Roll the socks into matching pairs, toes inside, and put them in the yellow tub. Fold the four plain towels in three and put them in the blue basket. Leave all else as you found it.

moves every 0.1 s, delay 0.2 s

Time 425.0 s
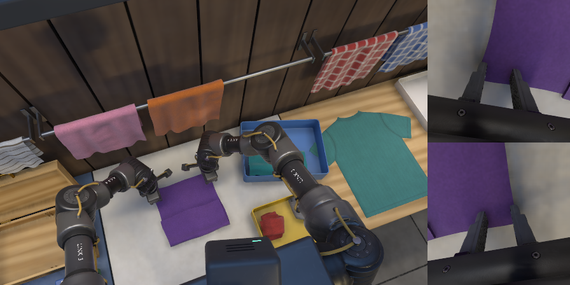C565 R492822357494600497463500593034e543713347 L443822338506600502537500407034e409713299

hold
hold
R500502500500500500497 L500502500500500500497
hold
hold
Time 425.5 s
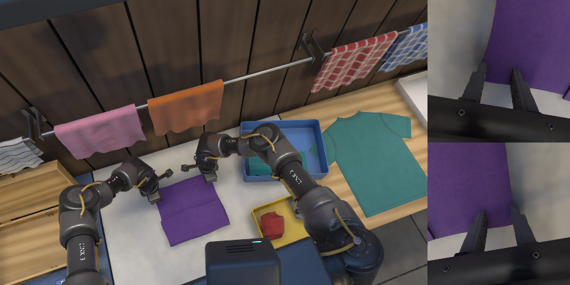C565 R492823357495600498463500593034e541714346 L443823338505600502537500407031e411714300

hold
R501501501500500500492 L500502500500500500492
hold
hold
hold
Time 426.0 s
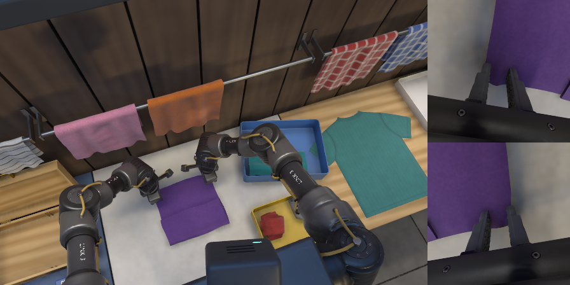C565 R492822357495600498463500593023e541714346 L443823338504600502537500407024e411714300

R500502501500500500492 L500502500500500500490
L500502500500500500490
hold
L500502500500500500503
R501502500500500500492 L500502500500500500494
R501501500500500500492
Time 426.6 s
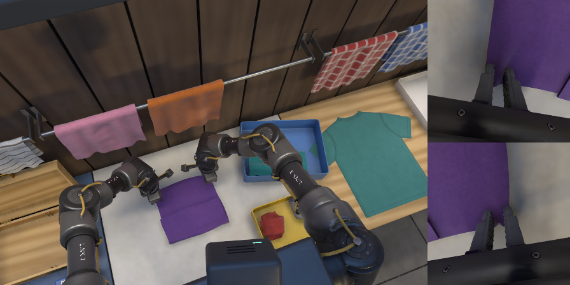C565 R492823357495600498463500593016e541714346 L443822338505600502537500407014e411714300

R501501501500500500503
hold
R500502501500500500497
hold
hold
hold
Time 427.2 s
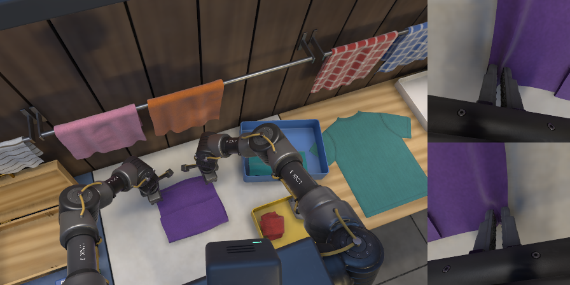C565 R492822357495600498463500593010e541714346 L444822338505600502537500407008e411714300

R501502500500500500497 L499502500500500500497
hold
hold
hold
hold
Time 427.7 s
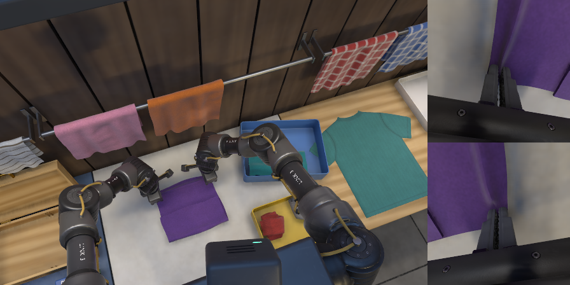C565 R492823357495600498463500593004e542714346 L444822338505600502536500407005e411714300

hold
L499503501500500500490
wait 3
R501497499500500502500 L500498499501500499500
R502491497500500504500 L501492497503500497500
R502485494499500506500 L502485494505500495500
R502480492500500508500 L503480492506500494500
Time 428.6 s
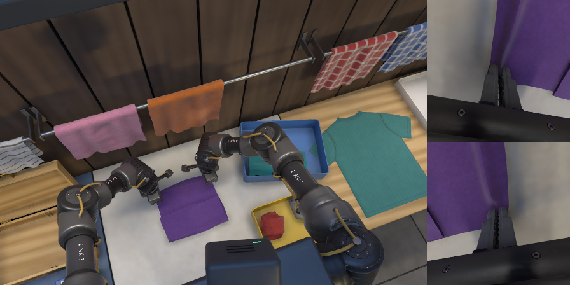C565 R493822357493600499463499593003e543713347 L444822338506600503536500407004e410714300

R503478490501500508500 L503478490506500495500
R504478489502500507500 L504479489506500497500
R505481487503500505500e521489508 L505481487506500499500
R507484484505500503500 L506484484506501501500
R508485480506500502500 L508485480506500502500e488493494
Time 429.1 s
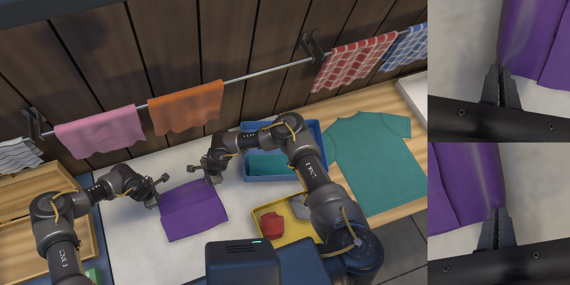C565 R494811351481598501464492593003e559708353 L446811333513598514537508407004e394709293

R509486476507500502500 L509486477507500503500
R510488475507500503500 L510488476507500503500
R510492476507500503500 L509492476508500503500
R509497477508500503500 L509497477508500503500
R508502478508500503500 L509502478508500503500
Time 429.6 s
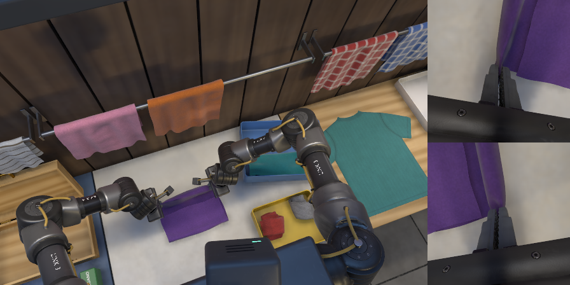C565 R498805341477597512464481591003e564706354 L449805323509597524536519409004e390707291

R508506478508500503500 L508506479508500503500
R509508478508500503500e504517493 L508508478508500504500e504517493
R508508480508500503500e503517492 L508508480508500504500e505517494
R508509482508500503500e504517492 L508509482508500503500e504517492
R506512485507500503500 L507512485507500502500
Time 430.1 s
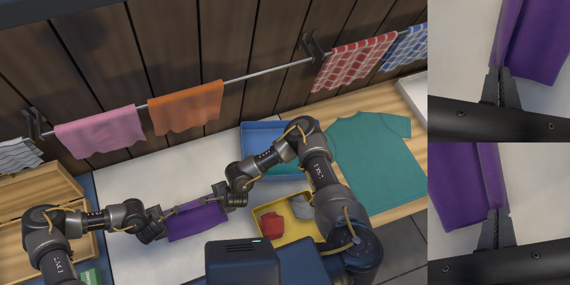C565 R502807330472593524466466588003e568712352 L453807312504593537534534412004e390714287

R505513487506500502500 L505513487506500502500
R505515488505500502500 L505515488505500502500
R504515489504500502500e502512493 L504515490504500502500
R504514491503500502500e502511493 L503514492504500501500
R503511494503500501500e501509495 L502510494503500501500e507503504
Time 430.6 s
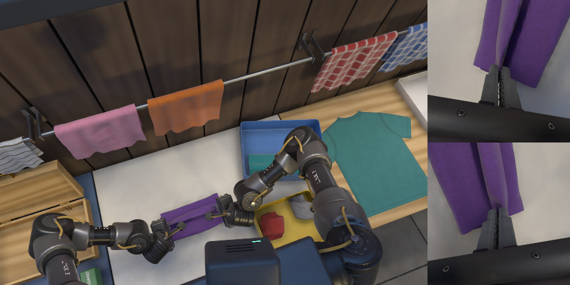C565 R505813323469589534467456584003e569720347 L457813305500589546533544416004e393722283

Re500505497 L501505497e503503500
R500502499 Le501503499
L500500500
hold
hold
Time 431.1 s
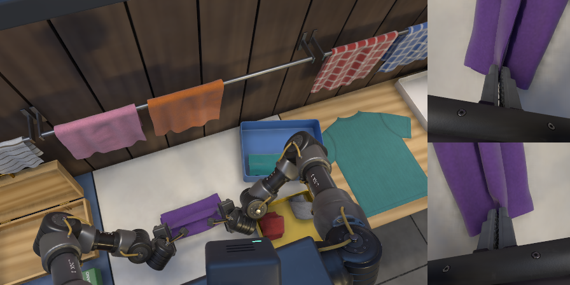C565 R506817321468587537468453582003e570724345 L457817303499587549532547418004e395724284

R500500498497500498515 L502500498496500499514
R500500496493500496521 L502500497492500498520
R502500495490501494500 L501500495489499498500
R503500495488501493525 L501500494487499498513
R504501494487501493500 L502501493486499497500
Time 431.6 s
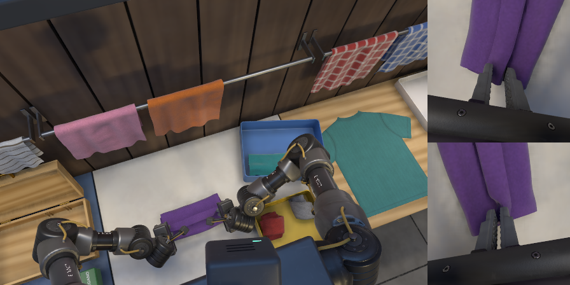C565 R506817320470590531466459585013e572726344 L458817302501590543533540415024e393726280

R504502493488501493507 L502501493486499496507
R504501492488501493500 L503501492487500496500
R503500490488500494503 L504501490487500496503
R504500490490500495500 L504501489489500497500
R504501489492500496500 L505500490491500498500
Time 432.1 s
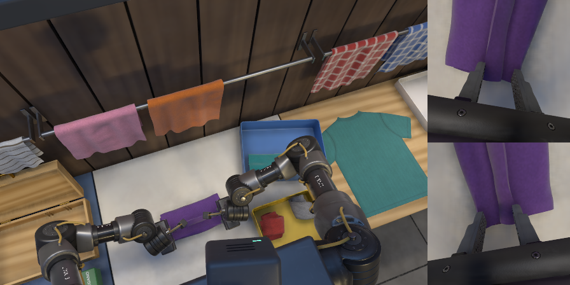C565 R508817316482598510464485592042e570727343 L459817298507598519536516408042e394728279

R504500490494500497500 L505500490493500498500
R504500489495500497500 L505499489495500499500
R505499489497500497500 L504499488496500499500
R505499488497500498505 L504499488497500500505
R504498488498500499500 L504499488497500500500
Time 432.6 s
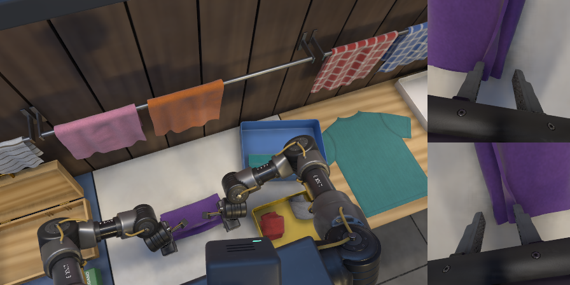C565 R510817311488599499463496593042e568728343 L461817292509599508536504407042e396728281

R504498488498500499500 L505498489
R504499490e495499500 L504498491498500500497
R503500493499500499500e496498501 L503499493
Re498499500 L502500496499500500507
hold
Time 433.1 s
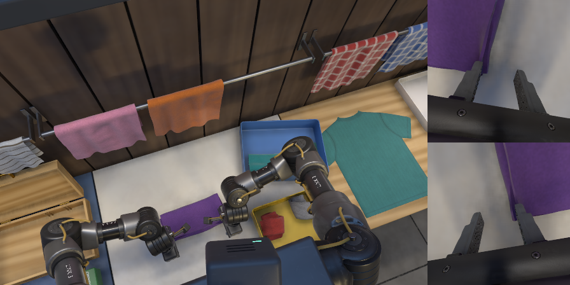C565 R512817306490599497463499593047e568728342 L463817288509599504536501407045e397729281

hold
R501500500500500500503
R501499499500500500503
R500499499500500500503
R500500500500500500494
hold
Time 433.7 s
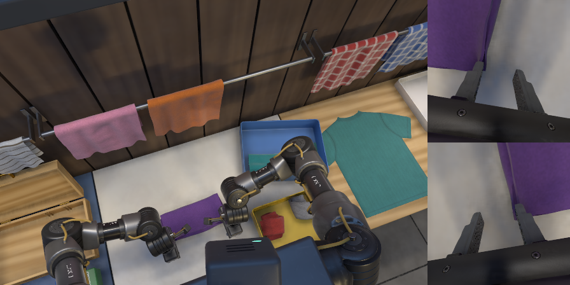C565 R513816305490599496463500593050e567728343 L464817287509599504536500407044e398729281

R500500500
hold
hold
R497498505500500499500 L498498505
R495497511 L497497511500500500504
R492496517500500499504 L495496517500500501500
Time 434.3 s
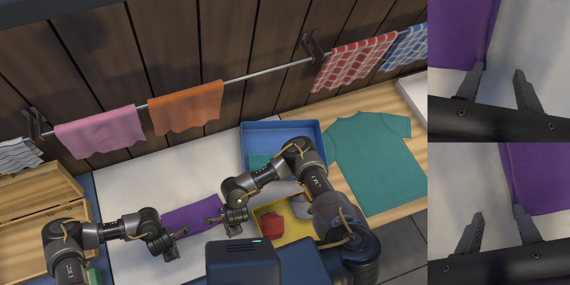C565 R513816305490599496463500593044e567728343 L464817287509599504536500407044e398729281

R492497519501500499500 L495497519499500501500
R492499519501500499500 L495499519499500501500
R493501518 L496501517499500501500
R494503515500500499500 L496503514500500502500
R495504512500500498500 L497504511
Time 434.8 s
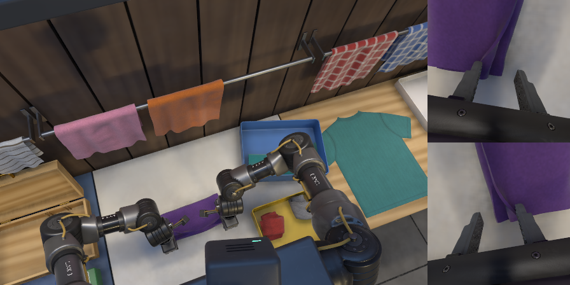C565 R509815314492600497463500593048e564724345 L461816295508600503536500407048e398725285

R497506507 L498506507500500501500
R499507504501500499503 L499507503500500501503
R500509501501500499500 L500508501
R500509501 L500509500500500501497
R500507500501500499495 L499508500
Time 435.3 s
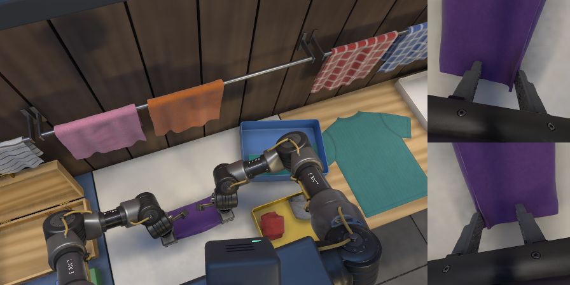C565 R507818318494600497463500593048e562725344 L460818300506600503536500407051e400726285

R500506500 L500506500
R500504500500500500500
hold
hold
L499501500499500500500
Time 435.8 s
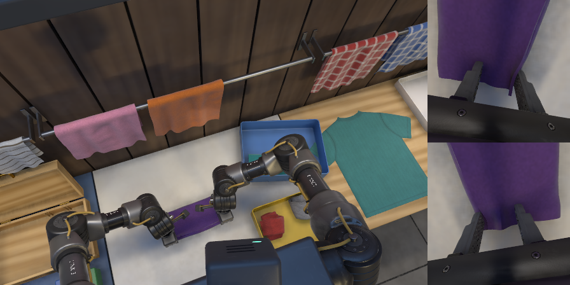C565 R507821319495600498463500593045e561726343 L460821300505600503536500407045e401727285

R501502499500500500497 L499501500499500500497
hold
hold
L500501499
hold
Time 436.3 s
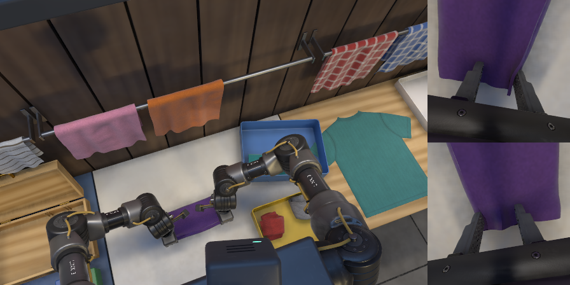C565 R507821318495600498464500593042e562726343 L460821300505600502537500407043e401727285

hold
R501501500500500499493 L500501499500500500492
hold
hold
R501501499
R501501499499500500490 L500501499499500500490
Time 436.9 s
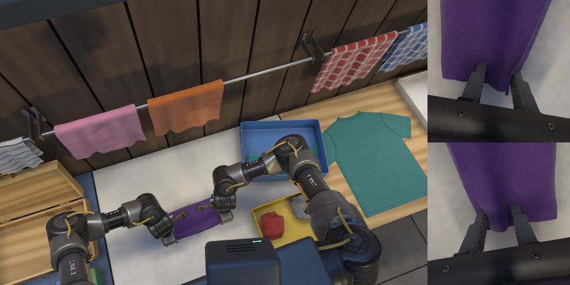C565 R507821319495600499463500593035e561726343 L460821300505600502537500407035e401727285

R501501499499500500490 L500501499499500500490
hold
hold
R501501500500500500490 L500501499500500500490
R501501500500500500490 L500501499500500500490
R501501499500500500490
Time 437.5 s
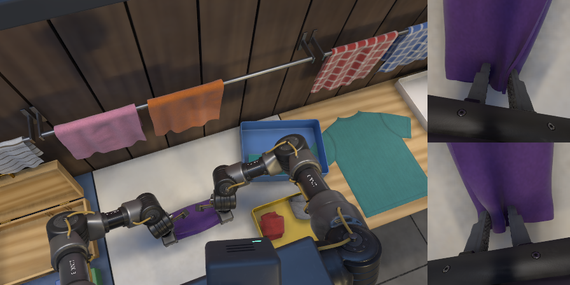C565 R507821318495600498463500593026e561726343 L460821300505600502537500407025e401727285

R501501499
R501501499500500499492 L501501498500500500492
hold
hold
hold
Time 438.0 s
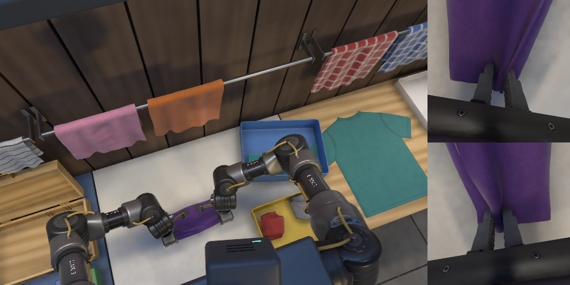C565 R507821319495600499463500593013e561726343 L460821300505600503537501407011e401727285

R501501499499500500494 L500501499499501500495
hold
hold
hold
R501501500500500500494 L500501499500500500495
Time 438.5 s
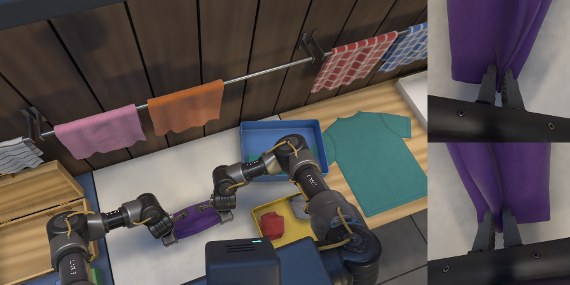C565 R507821319495600498463500593011e561726343 L460821300505600502536500407009e401727285

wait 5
R501501499500501500514
R501501499500501500504
R501501500500500500511
hold
hold
hold
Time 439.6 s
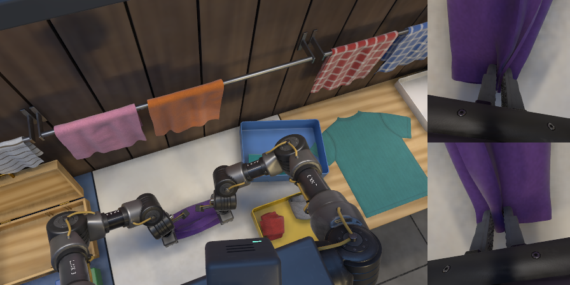C565 R507821319495600499463499593016e562726343 L460821300505600502536500407009e401727285

R501500500499500499510
hold
R500500501
hold
hold
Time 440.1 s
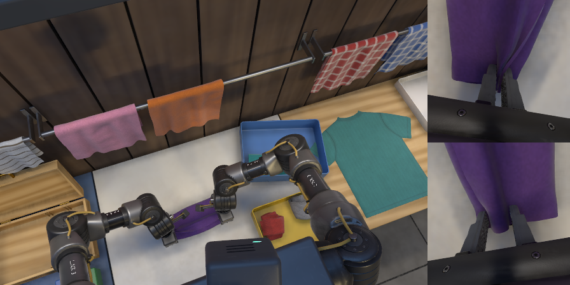C565 R507821318495600498463500593032e561726343 L460821300505600502536500407009e401727285

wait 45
R500500500500500500509
R500500501
hold
hold
R500500500500500500507
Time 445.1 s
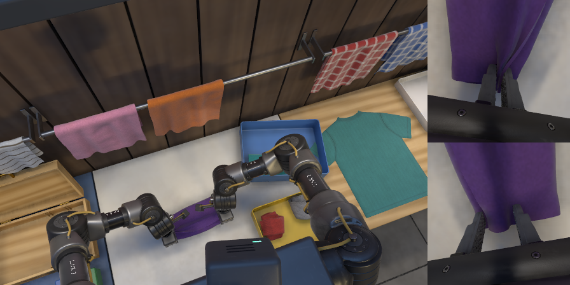C565 R507820319495600498463500593041e561726344 L460821300505600502536500407009e401727285

hold
R501501500
hold
R500501500500500500503
hold
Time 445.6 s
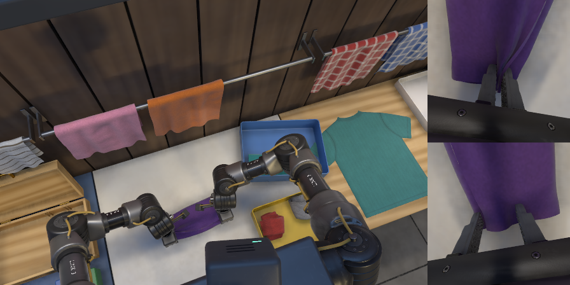C565 R507820319495600498463500593047e562726344 L460821300505600502536500407009e401727285

hold
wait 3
R501502500502500501500
R501504500503500501500
R501505499503500501500
R500504498502500501500
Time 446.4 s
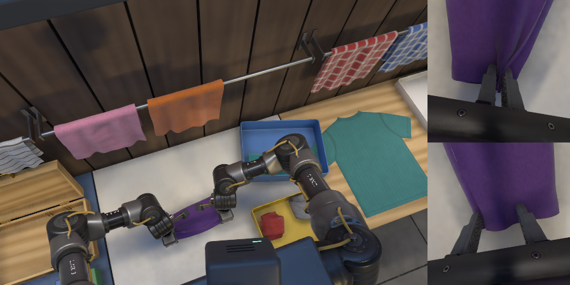C565 R507820319495600499463499593050e562726344 L460821300505600502536500407009e401727285

R500503498
hold
R500502499500500500500
R500502499500500500497
hold
hold
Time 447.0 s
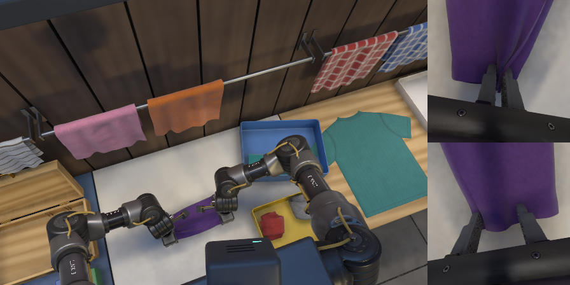C565 R507821319493600502464496593050e563727343 L460821300505600502536500407009e401727285

hold
R500502499500500500493
hold
hold
hold
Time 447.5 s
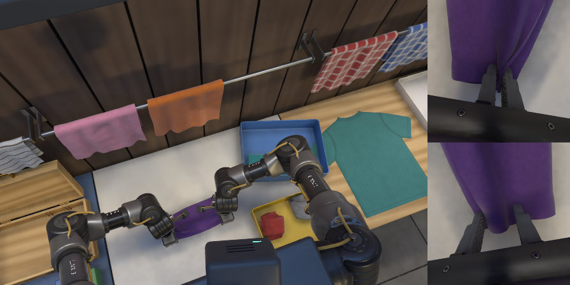C565 R507821319493600503464495593041e563727343 L460821300505600502536500407009e401727285

R500501499499500500490
R500501499499500500490
R500502499499500499503
R500502499
R500501500500500500490
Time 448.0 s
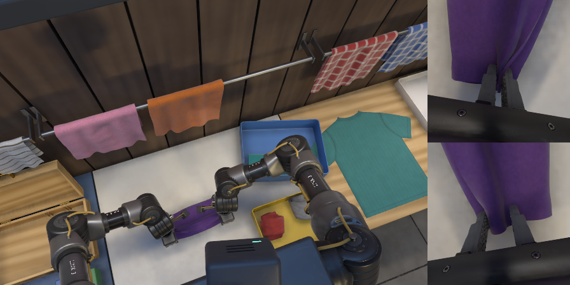C565 R507821319493600502464495593033e563727343 L460821300505600502536500407009e401727285

hold
hold
hold
R500502499499500500490
hold
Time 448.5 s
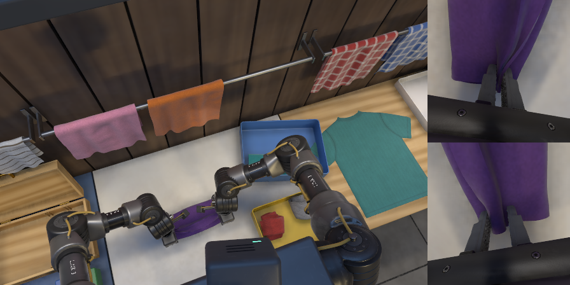C565 R507821319493600503464495593025e563727343 L460821300505600502536500407009e401727285

R500501498
hold
R500502499500499500492
R500502499
hold
hold
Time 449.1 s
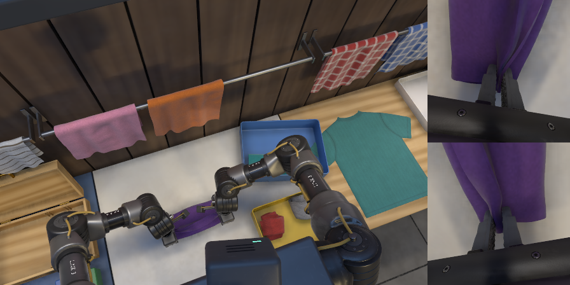C565 R507821319493600502464495593012e563727343 L460821300505600502536500407009e401727285

R500501499499500499494
hold
R500502499500500500495
R500502499500500500495
R500502499500500500495
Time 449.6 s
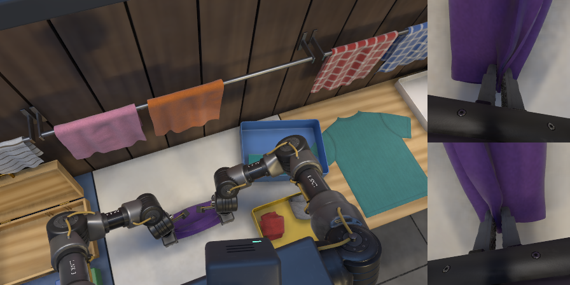C565 R507821319494600502463496593010e562727343 L460821300505600502536500407009e401727285

hold
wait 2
R500497499499500500500e499496503 L500497500500500500500
R500492499e499493505 L500492500
R500486500499500500500 L500487500501500500500
R500482500499500501500 L499482500e495489506
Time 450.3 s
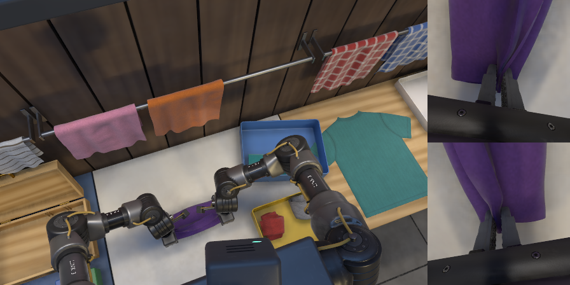C565 R507820319493600503463495593009e562726344 L460820300505600503536501407009e401727285

R499477501499500501500 L499478500502499500500e494487507
R499475501 L499476501502499500500e494486507
R498472503499499500500 L499473503502499500500e495485507
R497469507500498500500 L498470506502499500500e496476513
R495463514501497501500e491464517 L497464511503498500500e496466519
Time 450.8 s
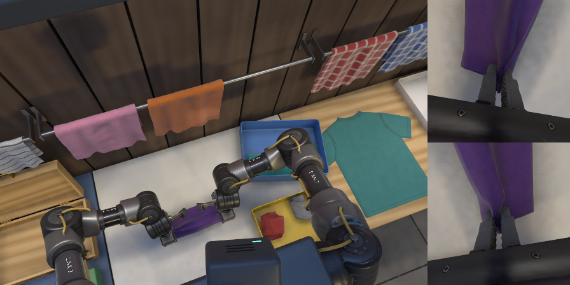C565 R507810319492600501463496593009e562719348 L459810300505600505537503407009e398721288

R493460521502496501500e491457519 L496459516503497499500e496456523
R491457527502496501500e491450519 L494456520503496499500e496452521
R490458530502496500500e493450516 L494457522502495500500e497450520
R490462530502496501500e497457512 L494463522502495500500e499454515
R491468528502495501500 L495469522503496500500e500462511
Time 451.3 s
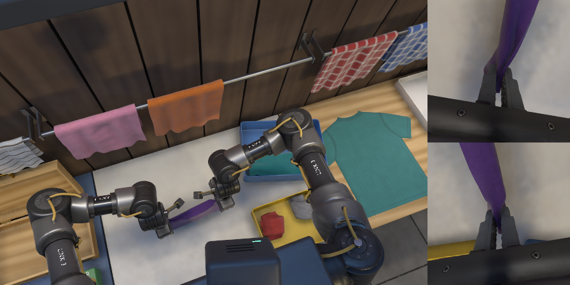C565 R504791329491600503458493591009e559698356 L457791307506599511542507409009e396700298

R492473528503495501500 L495474522503496501500e500472507
R492476529503496501500 L495476523503496501500
R492479530503496502500 L495478523503495501500
R492480530503496502500 L495480524504495501500
R492482528503496502500 L496482523504496502500e504479506
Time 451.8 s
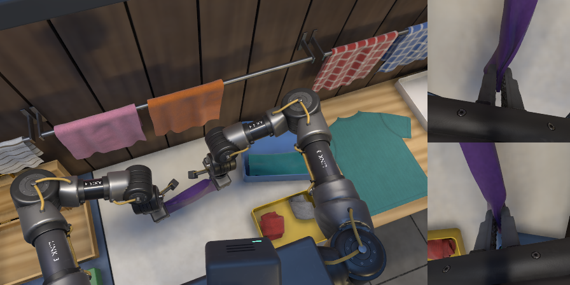C565 R499776343489599506452489587008e560685359 L455776318504599515548511413009e396685302

R493484525503496502500 L496484521504497502500e505473507
R495488521503497501500 L497487516503497501500e506477505
R496491516502498501500 L498490512502498501500e502487503
R497495508
R499498503 L499498503501499500500
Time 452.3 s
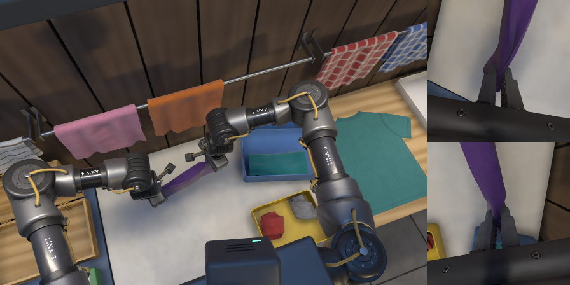C565 R496768356485598510447484583008e562680360 L453768328501598520553517417009e398675304

hold
hold
hold
hold
hold
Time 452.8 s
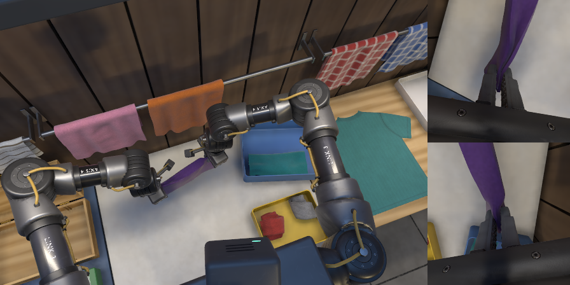C565 R496767357485598510446483583008e562679360 L453767330501598521554518417009e398675304

hold
hold
hold
hold
hold
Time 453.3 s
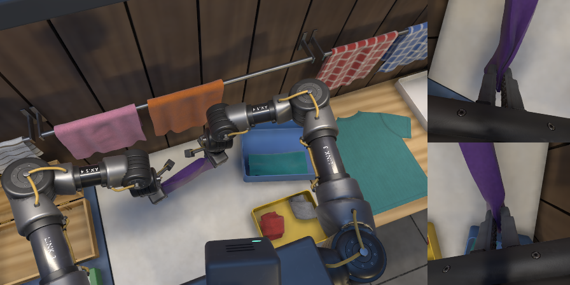C565 R496767357485598510446483583008e562679360 L453767330501598521554517417009e398675304

hold
hold
hold
hold
hold
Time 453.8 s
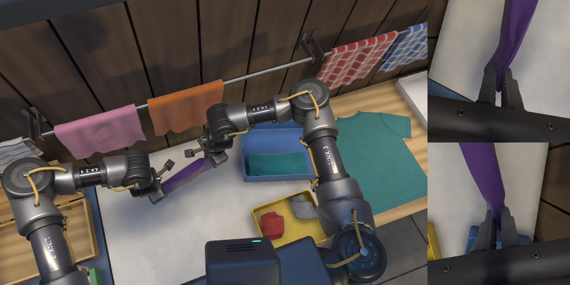C565 R496767357485598510446483583008e562679360 L453767330501598521554517417009e398675304

B500500496
B500500486
B500500471
B500500458
R503500501 B500500446
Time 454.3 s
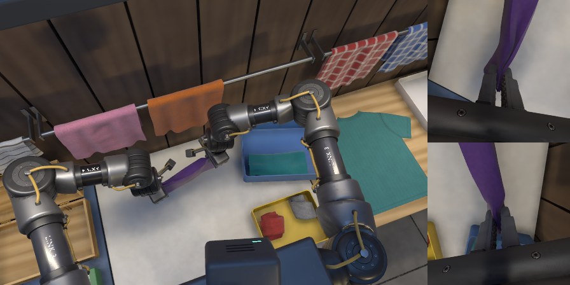C565 R499767358486598511449483584008e568679358 L455767331502598521551517416009e401675309

L503499500 B500500437
L502499500500501501500 B500500431
R501499499 B500500427
L500500500 B500500427
L500500499500501500500 B500500431
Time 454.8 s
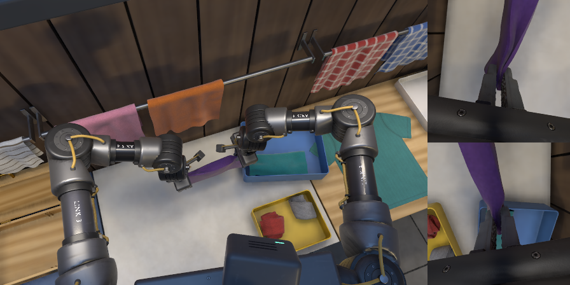C565 R529767358488598514469483593008e598679341 L481767342506598520531518407009e424675334

R500500499500501500500 B500500438
R499500500 B500500446
B500500456
R498499500 L498500500 B500500469
R498499500 B500500484
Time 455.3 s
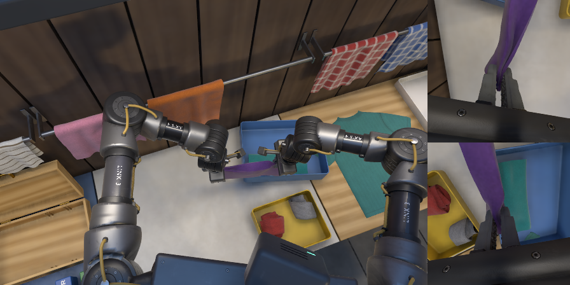C565 R560767350492598516493483598008e621679319 L509767346511598518507518402009e450675351

R497500501 L497500500
hold
hold
hold
L502499500500500500500
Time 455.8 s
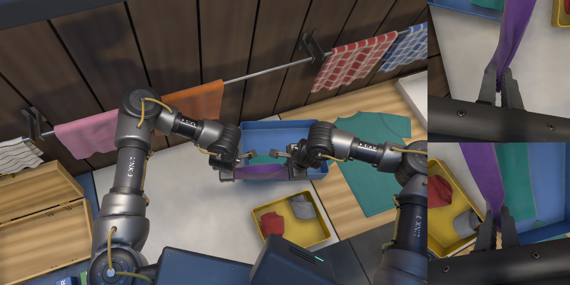C565 R565767348493598517497483598008e623679316 L514767347512598518503518402009e453675353

hold
L500500500
hold
hold
R500499499
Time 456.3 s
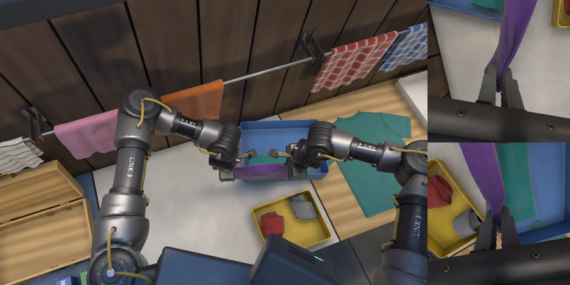C565 R565767348492598517497483598008e623679317 L514767347512598518504517402009e453675353

hold
R501500501 L501499501
R504498507 L504497506
R508495513501500499500 L508495513501500500500
R514491521502500499500 L514492520502501500500
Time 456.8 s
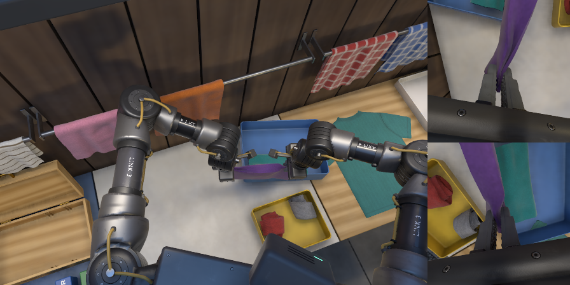C565 R565767348493598517497483598008e623679317 L514767347512598518504517402009e453675353

R518489527503501499500 L518489526503501500500
R521487533503501499500 L522486532503500500500
R524486536504501498500 L524485536504500499500
R525485538504500498500 L525485539504500499500
R526484540504500498500 L525484540504501499500e522488498
